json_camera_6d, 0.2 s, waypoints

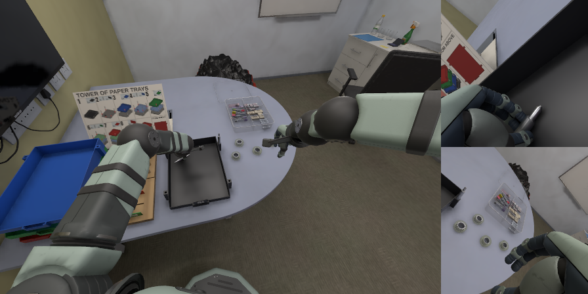R 181 7 526, 0 67 75, 9 -74 66, 30, tips 13 18 105, 20 60 105, 5 61 105, -9 34 55. L -192 52 878, 1 66 75, 52 64 -56, 9, tips 13 -28 104, 20 -50 105, 5 -49 105, -8 -34 51. Base. Camera 707, 0 -66 -75
{"right": {"position": [0.181, 0.007, 0.526], "rotation": [-0.996, -0.063, 0.062, 0.088, -0.744, 0.663], "gripper": 0.030, "thumb": [0.013, 0.018, 0.105], "index": [0.020, 0.060, 0.105], "middle": [0.005, 0.061, 0.105], "ring": [-0.009, 0.034, 0.055]}, "left": {"position": [-0.192, 0.052, 0.878], "rotation": [0.853, -0.398, 0.338, 0.522, 0.639, -0.564], "gripper": 0.009, "thumb": [0.013, -0.028, 0.104], "index": [0.020, -0.050, 0.105], "middle": [0.005, -0.049, 0.105], "ring": [-0.008, -0.034, 0.051]}, "base": [0.000, 0.000, 0.000]}

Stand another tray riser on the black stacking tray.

{"right": {"position": [0.181, 0.006, 0.526], "rotation": [-0.996, -0.062, 0.062, 0.088, -0.743, 0.663], "gripper": 0.030, "thumb": [0.013, 0.018, 0.105], "index": [0.020, 0.060, 0.105], "middle": [0.005, 0.061, 0.105], "ring": [-0.009, 0.034, 0.055]}, "left": {"position": [-0.193, 0.054, 0.878], "rotation": [0.852, -0.396, 0.341, 0.523, 0.639, -0.565], "gripper": 0.000, "thumb": [0.014, -0.041, 0.100], "index": [0.019, -0.045, 0.103], "middle": [0.005, -0.042, 0.102], "ring": [-0.008, -0.034, 0.049]}, "base": [0.000, 0.000, 0.000]}
